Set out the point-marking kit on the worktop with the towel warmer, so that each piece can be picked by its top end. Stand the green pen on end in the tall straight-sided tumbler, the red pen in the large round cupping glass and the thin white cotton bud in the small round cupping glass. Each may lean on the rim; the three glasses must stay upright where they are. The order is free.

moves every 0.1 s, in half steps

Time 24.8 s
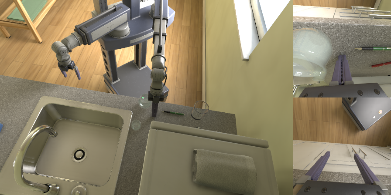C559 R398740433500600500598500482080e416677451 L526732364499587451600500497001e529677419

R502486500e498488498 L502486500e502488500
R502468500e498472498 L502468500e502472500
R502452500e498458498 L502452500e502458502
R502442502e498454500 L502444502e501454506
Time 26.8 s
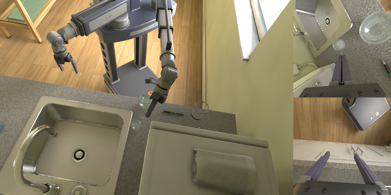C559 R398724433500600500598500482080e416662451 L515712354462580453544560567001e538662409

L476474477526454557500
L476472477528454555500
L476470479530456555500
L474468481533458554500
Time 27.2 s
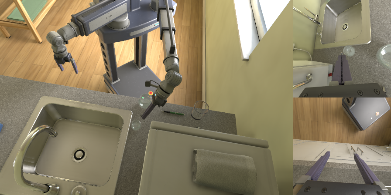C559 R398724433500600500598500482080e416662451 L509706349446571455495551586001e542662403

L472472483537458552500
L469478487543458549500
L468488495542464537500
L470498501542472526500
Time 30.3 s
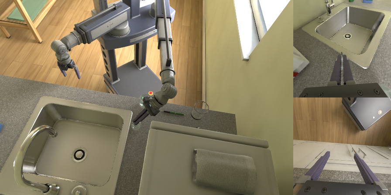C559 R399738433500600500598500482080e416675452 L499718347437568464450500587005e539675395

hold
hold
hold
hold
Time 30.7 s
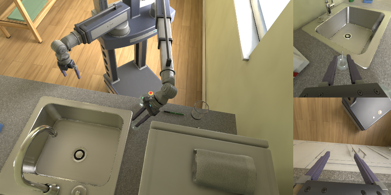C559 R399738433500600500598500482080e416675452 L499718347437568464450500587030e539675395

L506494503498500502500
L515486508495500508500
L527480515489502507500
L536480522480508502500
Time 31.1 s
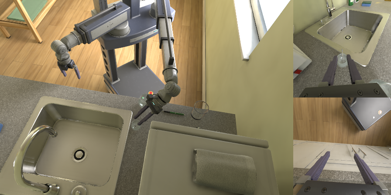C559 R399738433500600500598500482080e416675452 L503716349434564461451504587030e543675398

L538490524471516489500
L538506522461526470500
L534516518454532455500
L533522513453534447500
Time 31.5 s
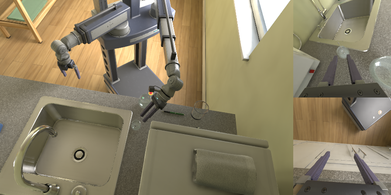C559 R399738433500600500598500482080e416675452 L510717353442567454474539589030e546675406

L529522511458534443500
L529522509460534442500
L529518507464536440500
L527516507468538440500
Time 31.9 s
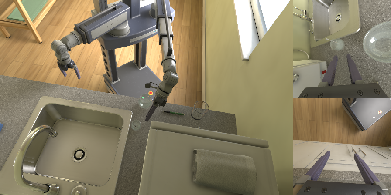C559 R399738433500600500598500482080e416675452 L515721355457573447513563577030e542675413

L527514507470538439500
L529512509472538437500
L531508509476538437500
L529506509482538436500
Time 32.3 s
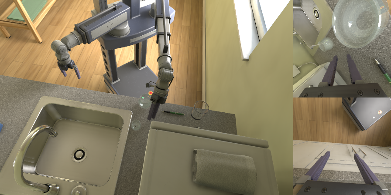C559 R399738433500600500598500482080e416675452 L522724356479578441566556550030e537675418

L529506509487538434500
L531504509491540435500
L531502511495540433500
L531500513501540434500
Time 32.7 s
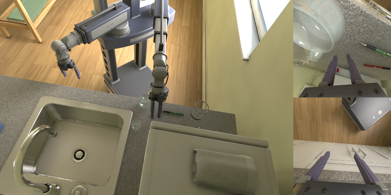C559 R399738433500600500598500482080e416675452 L528725358500579439596518523030e531675421

L531498513505540434500
L531496515509540433500
L531494515513538433500
L530490517517538435500
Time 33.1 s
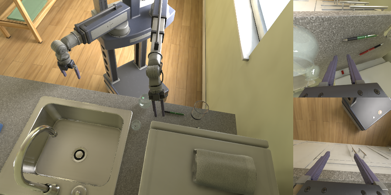C559 R399738433500600500598500482080e416675452 L534725361522579442595469494030e525675422

L530488517521538436500
L530486521525538436500
L528486521528538439500
L528486523534538441500
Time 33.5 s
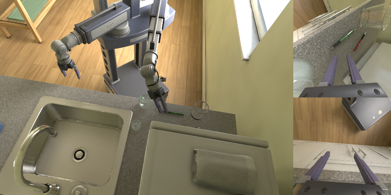C559 R398738433500600500598500482080e416675452 L540722365541575448566436461030e519675423

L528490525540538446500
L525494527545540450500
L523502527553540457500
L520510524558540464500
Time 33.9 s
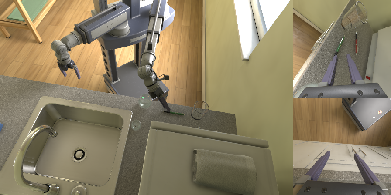C559 R398738433500600500598500482080e416675452 L545722371553574460527440425030e516675421

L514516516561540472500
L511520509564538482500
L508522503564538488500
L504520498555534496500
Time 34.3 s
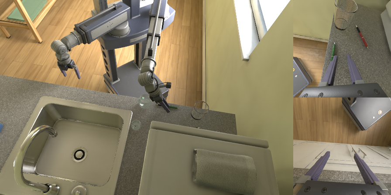C559 R398738433500600500598500482080e416675452 L546726372555580477499473404030e516675411

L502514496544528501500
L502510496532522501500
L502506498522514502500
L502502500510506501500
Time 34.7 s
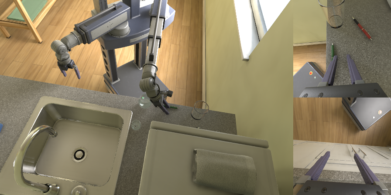C559 R399738433500600500598500482080e416675452 L546729371552585490483498401030e518675403

hold
hold
L498488496499500492500
L494480497500502484500
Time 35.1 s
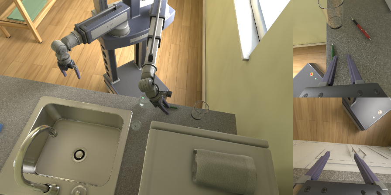C559 R399738433500600500598500482080e416675452 L546727371555583490482500402030e517675402

L483478526502498484500
L476482558501494488500
L472496555500492500500
L474512536499494512500
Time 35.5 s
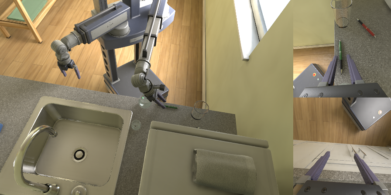C559 R398738433500600500598500482080e416675452 L542725379560579492485502401030e509675409

L482518514498496516500
L489516505499496514500
hold
L500502500500500504500
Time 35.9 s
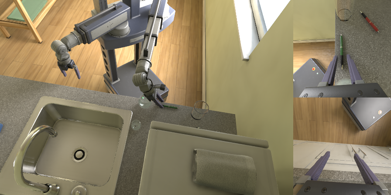C559 R399738433500600500598500482080e416675452 L538729381553585493488499401030e510675410

hold
hold
L502508504501504508500
L501516506502508516489
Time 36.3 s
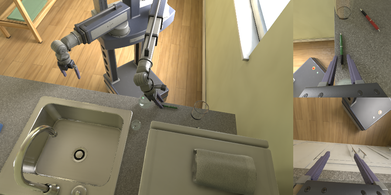C559 R398738433500600500598500482080e416675452 L538730381549587492486499401030e512675411

L503516506502506516500
L502510502503502512500
hold
hold
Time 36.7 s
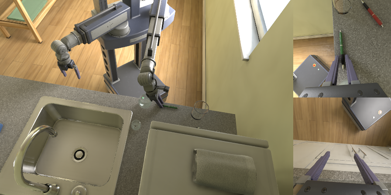C559 R399738433500600500598500482080e416675452 L538732382543590493484500401019e516675411

L502500500500500502500
L502500500500500502481
hold
L502498502
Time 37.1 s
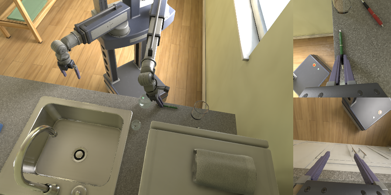C559 R398738433500600500598500482080e416675452 L538732382542590493484500401009e516675411

hold
hold
hold
R502494500 L502494500
R502484500e498488498 L502486500e500488500
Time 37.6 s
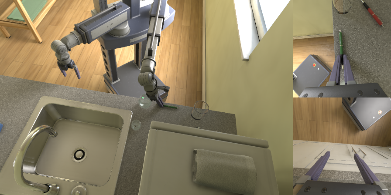C559 R398738433500600500598500482080e416675451 L538732382542590493484500401008e516675411

R502472500e498474498 L502472500e500474500
R502458500e498464498 L502458502e498464502
R502446502e498456500 L502446502e496456502
R502436502e498454500 L502436500e492454503
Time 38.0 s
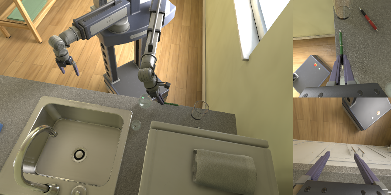C559 R399730433500600500598500482080e416668451 L538723382543590493484500401008e516668411

R502440500e498454498 L502440500e494454501
R502440500e498456498 L502444500e498456502
R502438500e498456498 L502444500e498456502
R502440502e498454500 L502444500e500454502
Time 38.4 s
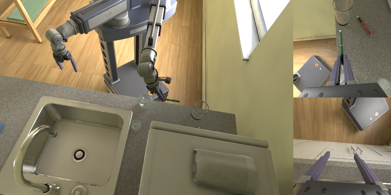C559 R399720433500600500598500482080e416658451 L538713382544590493484500401008e515658411

R502440502e498454498 L502444502e500454502
R502440500e498456498 L504444502e500456502
R502440500e498454498 L504444500e500454502
R502440500e498454498 L502444500e498454500
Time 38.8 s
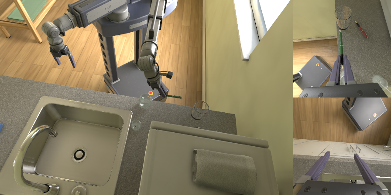C559 R398709433500600500598500482080e416648451 L538703382544590493484500401008e515648411

R502444502e498454500 L502448500e500454500
R502454502e498458500 L502460502e506458501
R502472500e498474498 L502474502e506474501
hold
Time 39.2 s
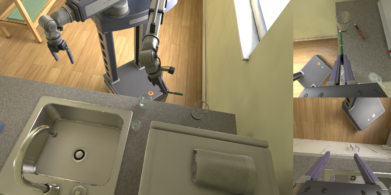C559 R398702433500600500598500482080e416639451 L538696382542590493484500401008e516639411

L502500500
hold
hold
hold
L519500492487492505500
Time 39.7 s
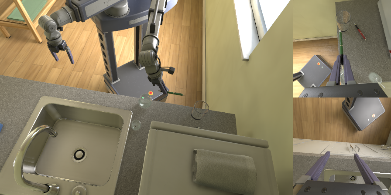C559 R398702433500600500598500482080e416640451 L538696382542590493484500401008e516640411

L536500482473484509500
L553500471460476518500
L562496464451470523500
L568490463449466529500
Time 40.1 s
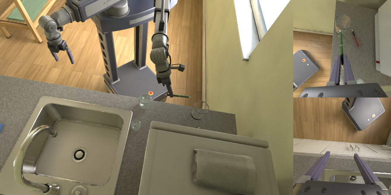C559 R398702433500600500598500482080e416640451 L548697376534591475502473404008e529640416

L568484463448464533500
R502498502 L568480465450464539500
L568472467452462541500
L568466469453462545500
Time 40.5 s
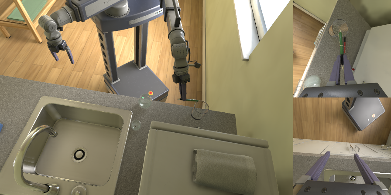C559 R398702433500600500598500482080e416640452 L562693368520585451537447424008e548640424

L567460471455460550500
R502498500 L565458473458460554500
L563456474462460556500
L560464480472458561500
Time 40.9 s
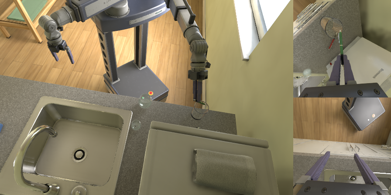C559 R398702433500600500598500482080e416640451 L575685362507572430576451457008e566640430

L554476485481460564500
L545488491492464559500
L535500496501470550500
L524506500506478539500
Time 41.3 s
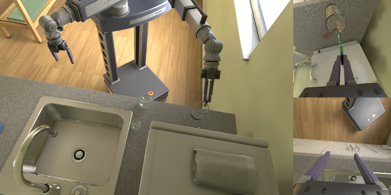C559 R399702433500600500598500482080e416640451 L584682360498567426597482482008e579640430

L516506502505486529500
L510502501503492514500
hold
hold
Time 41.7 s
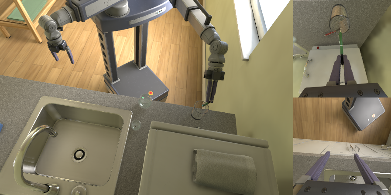C559 R399702433500600500598500482080e416640451 L587683360493568427600500491008e583640429

L500500502500500500500
hold
hold
R502506500e498510498 L502508500e500510500
R502522500e498524498 L502522500e500524500
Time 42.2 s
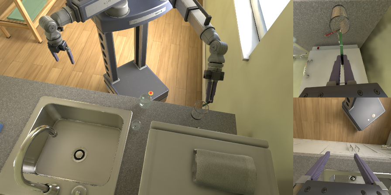C559 R399704433500600500598500482080e416640451 L587684360493569428600500491008e583640429

R502538500e498538500 L502538500e500538498
R500550502e498546500 L502552500e500546496
R500558502e498546500 L502560500e499546492
R502556500e498546498 L500556500e499546494
